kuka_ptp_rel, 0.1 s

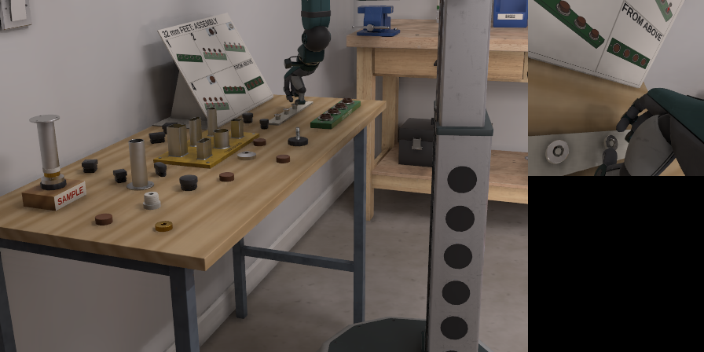R joints 55 79 102 -38 0, 349 -393 18, 0 0 -100, 57 -82 0, 17, tips 18 24 106, 17 69 107, 7 44 74. Torso joints 889. Base. Camera 8 1684 504, 20 -93 -32, -98 -20 -4

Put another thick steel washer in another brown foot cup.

GRIP(17.0)
